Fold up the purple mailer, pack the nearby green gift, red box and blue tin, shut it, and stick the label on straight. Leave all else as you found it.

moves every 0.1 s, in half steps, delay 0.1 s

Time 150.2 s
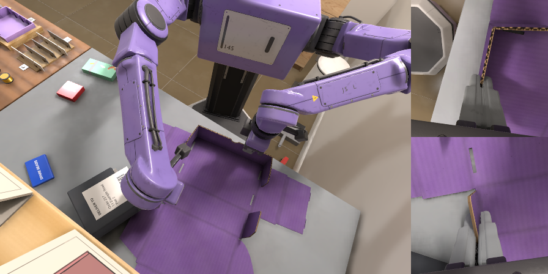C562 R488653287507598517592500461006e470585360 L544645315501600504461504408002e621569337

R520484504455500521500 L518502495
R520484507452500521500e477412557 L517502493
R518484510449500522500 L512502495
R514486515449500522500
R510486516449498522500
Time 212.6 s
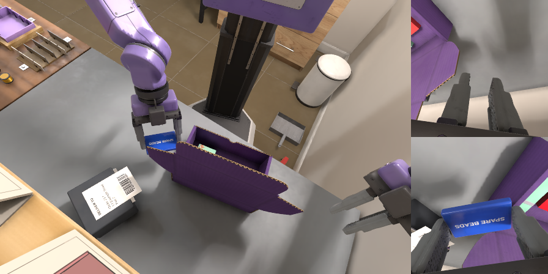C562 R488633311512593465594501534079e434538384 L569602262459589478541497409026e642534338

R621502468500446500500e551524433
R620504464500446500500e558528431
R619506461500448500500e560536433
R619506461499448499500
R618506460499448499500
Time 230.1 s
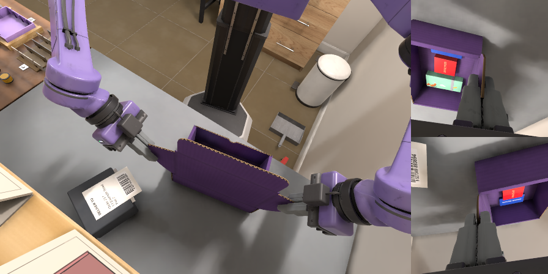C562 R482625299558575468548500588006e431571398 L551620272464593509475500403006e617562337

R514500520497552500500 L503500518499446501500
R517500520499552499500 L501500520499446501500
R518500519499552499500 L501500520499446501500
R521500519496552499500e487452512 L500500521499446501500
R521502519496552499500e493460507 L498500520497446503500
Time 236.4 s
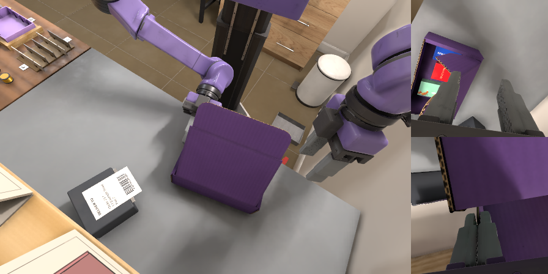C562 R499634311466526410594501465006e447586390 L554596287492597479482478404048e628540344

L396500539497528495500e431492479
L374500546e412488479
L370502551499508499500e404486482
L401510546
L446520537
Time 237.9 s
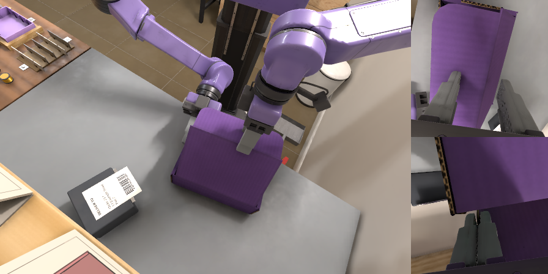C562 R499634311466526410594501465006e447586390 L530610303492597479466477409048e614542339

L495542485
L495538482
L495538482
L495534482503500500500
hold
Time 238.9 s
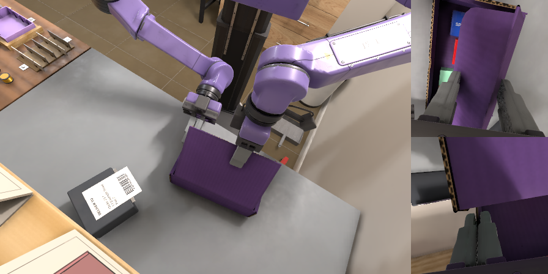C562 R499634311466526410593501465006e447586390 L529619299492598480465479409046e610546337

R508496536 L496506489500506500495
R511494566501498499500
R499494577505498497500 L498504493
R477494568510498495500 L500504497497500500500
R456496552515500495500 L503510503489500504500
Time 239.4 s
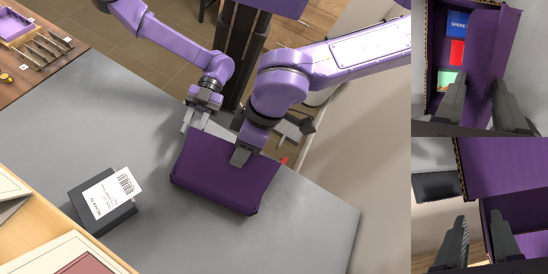C562 R500633320467527410594500466030e443587394 L529619298492598481463479410034e610547337

R447496542517500493500 L505516510481500507500e529504504
R444496530519500493500 L510526516471500512500e543510506
R442494518519500493500 L511534521463500515500
R439494505521502492500 L511540523459500517500
R436492497521502492500 L513544525457500518500
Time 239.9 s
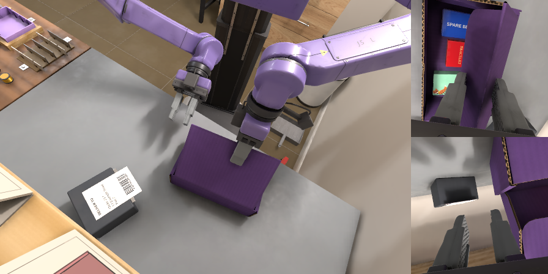C562 R490632328469539413594500466030e432581401 L530623301486593465465462414034e616548338

R436492491521502492500 L511546523457502518500
R436492491522502493500 L510546522460502518500e527538503
R436492491522500493500 L508546521463502515500e521546500
R440490492521500492500 L507544517468500515500
R456492493 L505532512478500510500
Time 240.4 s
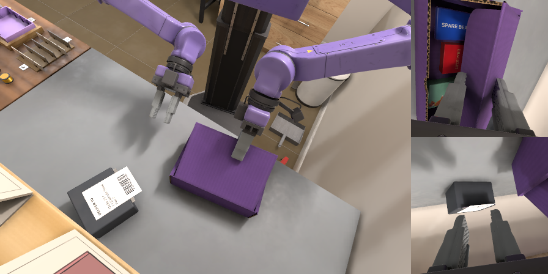C562 R478631326470553420594500465030e424571408 L532631305476577441470437429035e621554339

R474496496508500497500 L502520507
hold
hold
hold
hold
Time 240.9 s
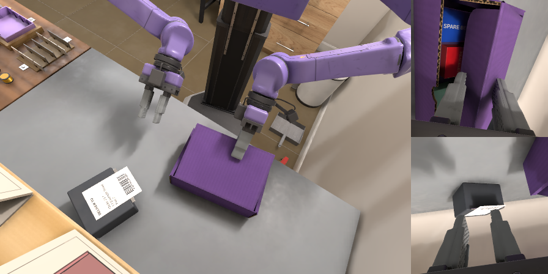C562 R473630326471557423594500465030e422569410 L532634306473572435473430434035e622557339

L503506508517500493513
L507508514530500487500
L507506514543500482500
L507506514550500480500
L507508514553500480500e474478496
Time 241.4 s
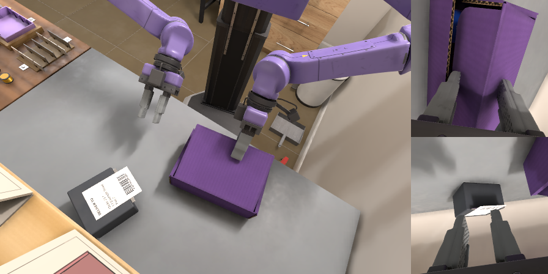C562 R473630326471557423594500465030e422569410 L533635308479584449468445423049e620553338

L505510512553500480500e473488495
R500500500 L505512512553500480500e468496493
L504514511551500478500e460504491
L504518511551500478500e455514490
L502522510551500478500
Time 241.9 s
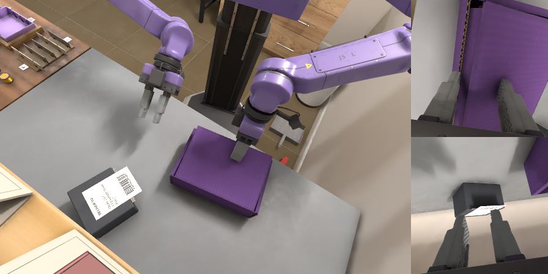C562 R473630326471557423594500465030e422569410 L534637310493598481462479410048e614552337

L502528507550500480500
L500530506548500481500
L500524503535500488500
L499516501521500492500
hold
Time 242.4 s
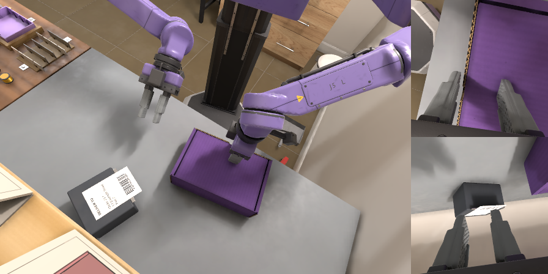C562 R473630326471557423594500465030e422569410 L534641311503600509462509408048e605556336

hold
hold
hold
R499506486507494514500 L499474501
R498510472512488526500e515496474 L499444501
R499514462517482539500e524494460 L499440501
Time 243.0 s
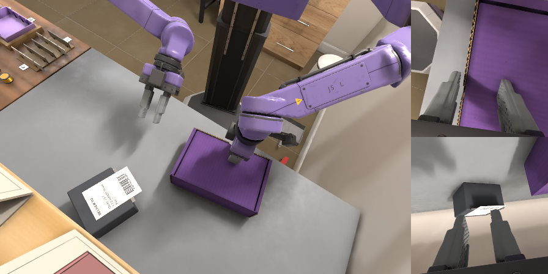C562 R473631324470557424595508468030e423569408 L534637311504599510462510408048e604554336

R500514457518480543500e533496454 L503456500
R503514457520478544500
R502514456520478544500
R502516456520478544500
R500516457518478546500
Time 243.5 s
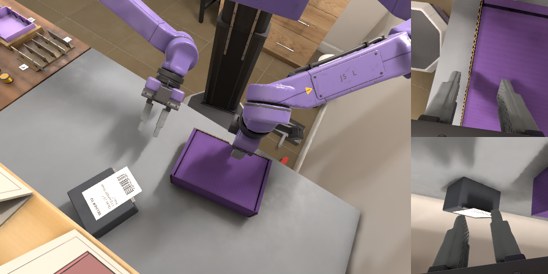C562 R473633316464557426592536483030e429567399 L534633311504599510462511408048e605552336

R500514457518478546500
R502514456518478546500 L500500500
R502514456520478544500
R502514456520478544500e544496462
R502514456520478544500e545502465
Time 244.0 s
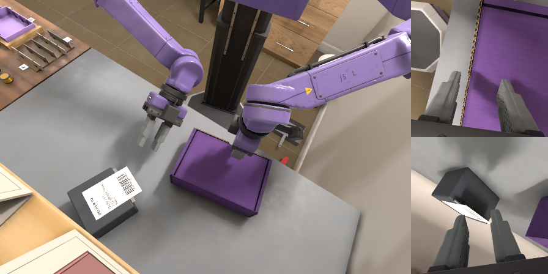C562 R474636307458555428577563502030e438565391 L534633311504599510462511408048e605552336

R502514456520478544500
R502514456520478544500
R502514456518478546500
R502512456518478546500
R502512459518480543500
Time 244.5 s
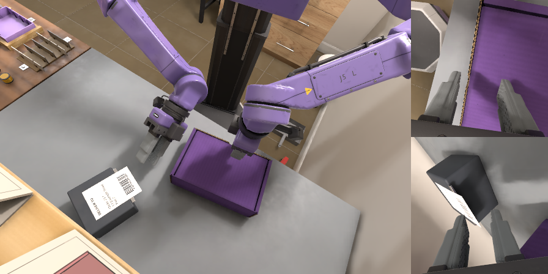C562 R474639299452550428553582522030e447566385 L534633311504599510462511408048e605551336

R501508469513486530500
R502504483508492518500
R500502494
hold
hold
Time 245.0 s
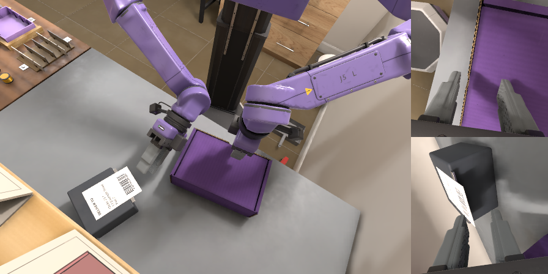C562 R474640295450548428540587530030e452566382 L534633311504599510462511408048e605551336

hold
R476502482
R455504466e493506505
R444502458
R450502463
R467500477
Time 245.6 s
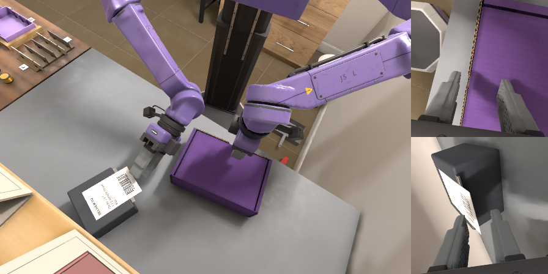C562 R468641290450548428540587530030e451566382 L534633311504599510462511408048e605551336

hold
hold
hold
R499500501
hold
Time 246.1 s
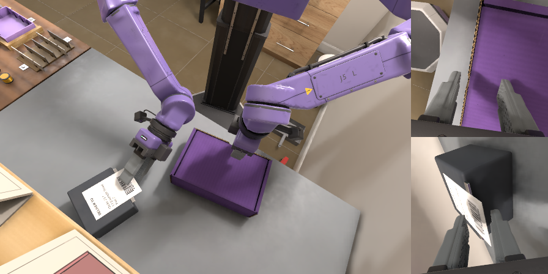C562 R465641288450548428540587530030e451566383 L534633311504599510462511408048e605551336

R499500501500500500470 L500498497499498501461
R500500500 L503492479498486506500e513506501
R501496501 L507482456496474510500
R512492508 L509478433495462514500
R521466516 L507476423494458516500
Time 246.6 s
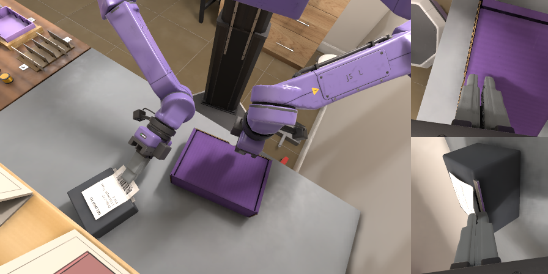C562 R464638288449546427538588528000e450566383 L535631307499600508471508405008e607552336

R533424523504498496500 L490478430494456516500
R542384531499496499500e469432518 L472478441494456516500
R563382550493486505500e470436519 L451480449493454517500
R586400565486476509500e472450520 L438484453493454517500
R605432577482468514500 L429486456493456517500
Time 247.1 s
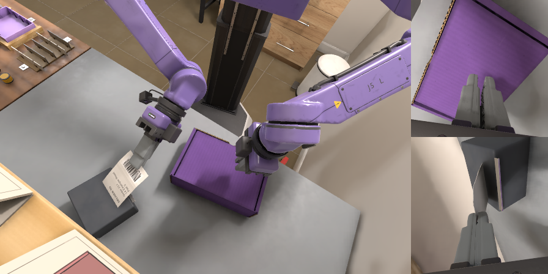C562 R476620296454544422535589529000e445555386 L528627293486599501503502400008e605551336

R619456583478464516500 L428484463494456519500
R627480586477462517500 L430478483494456519500e470492500
R634498581476460519500 L433472500494458516500e477490501
R641520561476460519500 L450476509495468512500e487488502
R647536533476460519500
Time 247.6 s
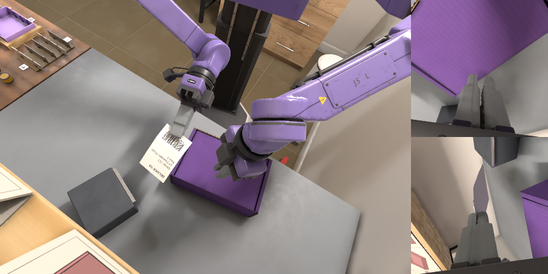C562 R500617311472526408518596522000e448555384 L516623291476597493530500404008e599550336

R651550513477460517500
R647552502477462517500e609540458
R612540503484470512500e594522469
Re561506482
hold
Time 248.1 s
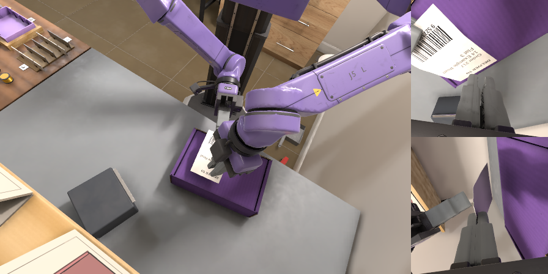C562 R522625312489513401506599513000e466562376 L515622291476597492531500405008e599549336

hold
hold
hold
hold
hold
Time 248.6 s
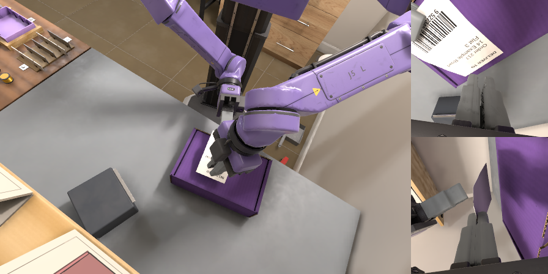C562 R523625312490513401505599513000e467561376 L515622291476597492531500405008e599549336

R501498501
hold
hold
hold
R503524500e520508496 L503520503
R503546500e532518494 L503538505
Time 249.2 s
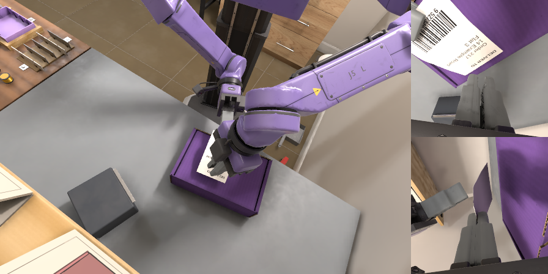C562 R523625312490513401505599513000e467561376 L515622291476597492531500405008e599549336

R501562499e538526493 L505556507
R501562499 L505562507
R501550499 L505562507
R500536500 L502560507
R499522501 L500556506
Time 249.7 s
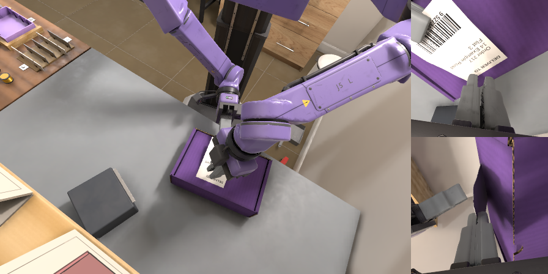C562 R524636312490513401505599513000e473567375 L516633292476597492531500405008e599554336

L500554503
L500538500
hold
hold
hold
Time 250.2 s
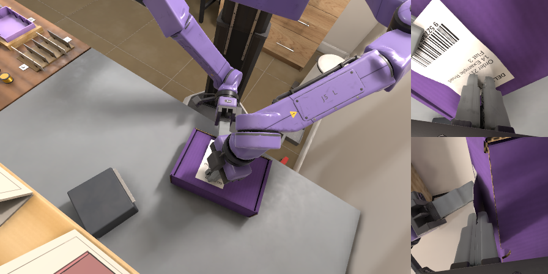C562 R523637312490513401505599513000e473567375 L516640293476597492531500405008e597557336

R501500501500500500510
R501500501500500500509
R500500500
hold
R500500503
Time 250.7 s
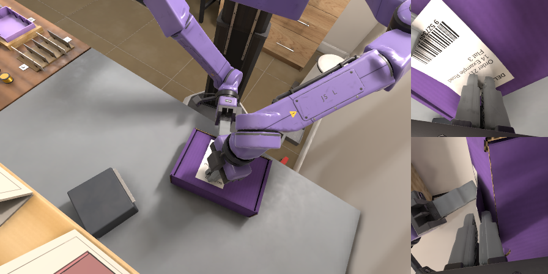C562 R524637312490513401505599513008e473567375 L516640293476597492531500405008e597557336

R506500527
R507498552 L500504500
R487496566e485496502 L500494500
R464492562e476484503 L503482505
R460492542e477478501 L513478533e534478501
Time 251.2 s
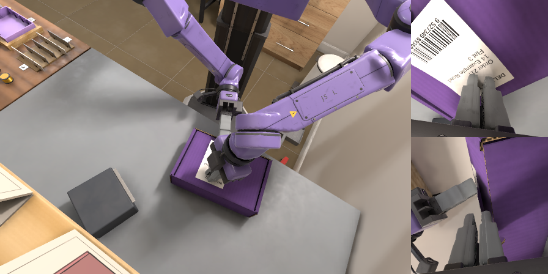C562 R524637319491514401505599513008e471567376 L516640293476597492531500405008e598557336

R470494525500502500500e485486502 L525482562e551472502
L525506562
L518524543
L508530518
L500518506
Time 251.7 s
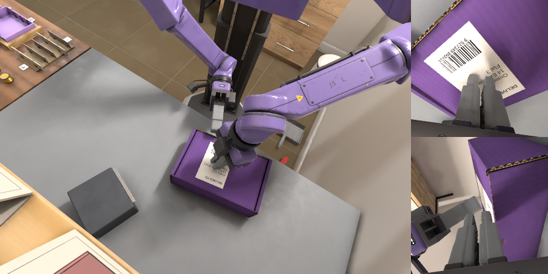C562 R519636323490513401505599513008e469565376 L519640301476597492531500405008e604554336

L497494500
L500482506
L513478533
L525484559
L525506562e536484505
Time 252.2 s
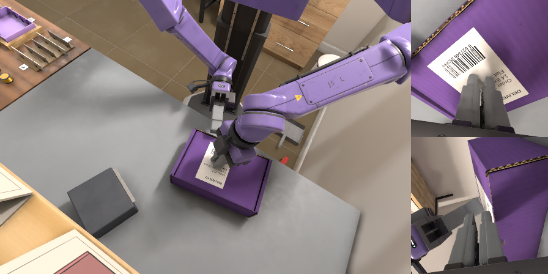C562 R519636323490514401505599513008e469565376 L520638303476597492531500405008e606551336

L517524541e520504502
L508528518
hold
L499496501
L499482501
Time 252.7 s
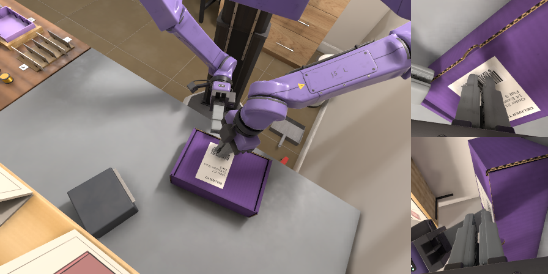C562 R519636323490513401505599513008e469565376 L523641310476597492531500405008e609551337

L500478500
hold
hold
hold
hold
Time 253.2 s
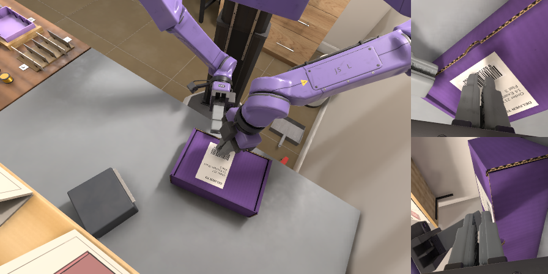C562 R519636323490513401505599513008e469565376 L523638310476597492531500405008e609550337

hold
R496492502500500500532 L516458490500500500532
R492482501 L536422481
R490468499 L551404473e559462518
R494462498 L556418472e559474518
R497454495 L556436472
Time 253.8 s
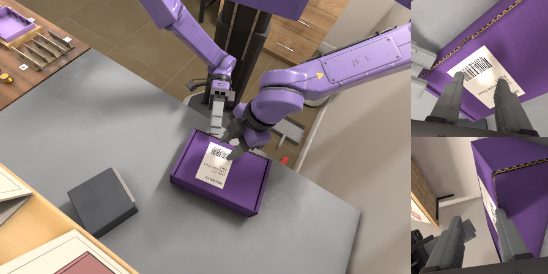C562 R518633323490514401505599513040e467562376 L528628307475597492531500405040e616545339

R498454493 L552448471
R497466495 L537462479
L522478487
hold
hold
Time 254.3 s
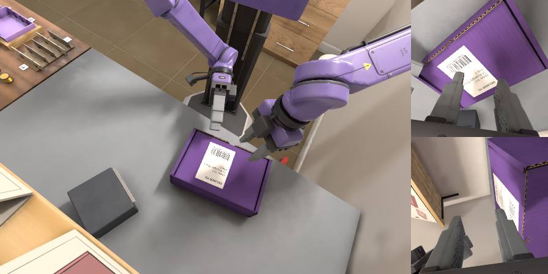C562 R518627322490514401505599513040e466557377 L536619303475597492531500405040e623543341

R500498500
hold
R496494502
R475468510
R450438520
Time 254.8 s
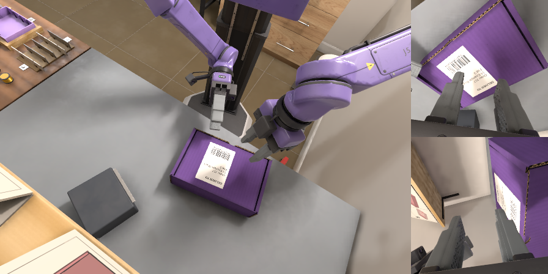C562 R517626323490514401505599513040e465556377 L536619303476597492531500405040e623543341

R430412528
R424404532
R443426525
R468456515
hold
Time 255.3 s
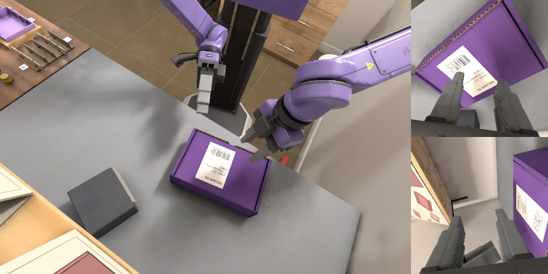C562 R506611327490514401505599513040e454541383 L536619303476597492531500405040e623543341

hold
hold
hold
hold
hold
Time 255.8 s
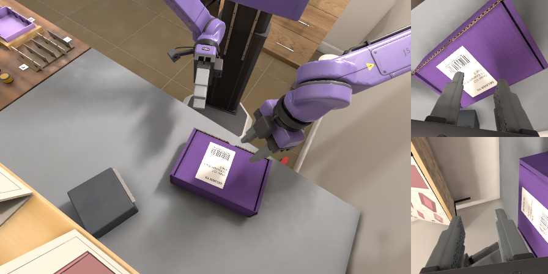C562 R505610328490514401505599513040e454541384 L536619303476597492531500405040e623543341

hold
R500500500
hold
hold
hold
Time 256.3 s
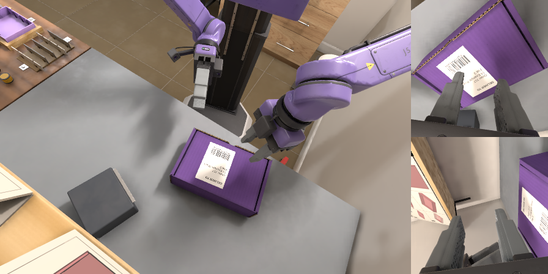C562 R505610328490514401505599513040e454541384 L536619303476597492531500405040e623543341

hold
hold
hold
hold
hold
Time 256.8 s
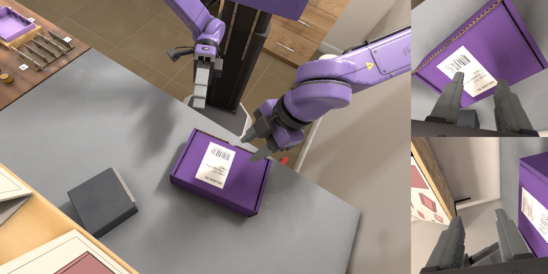C562 R505610328490514401505599513040e454541384 L536619303476597492531500405040e623543341

done
